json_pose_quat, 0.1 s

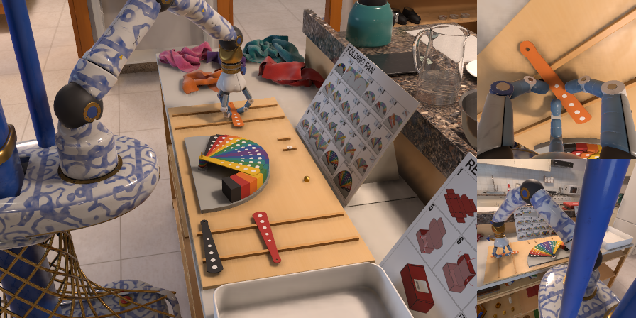R 486 322 816, -1 0 -100, 43 -90 0, 27, tips 0 -22 132, 20 11 132, -18 9 132. Base. Camera 216 -1170 1573, 16 84 -52, 98 -20 -2
{"arm": {"position": [0.486, 0.322, 0.816], "rotation": [0.001, -0.975, -0.221, 0.003], "gripper": 0.027, "thumb": [0.000, -0.022, 0.132], "index": [0.020, 0.011, 0.132], "middle": [-0.018, 0.009, 0.132]}, "base": [0.000, 0.000, 0.000]}

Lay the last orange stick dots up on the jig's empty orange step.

{"arm": {"position": [0.485, 0.318, 0.828], "rotation": [0.001, -0.975, -0.223, 0.003], "gripper": 0.011, "thumb": [0.000, -0.020, 0.131], "index": [0.015, 0.009, 0.130], "middle": [-0.014, 0.008, 0.130]}}
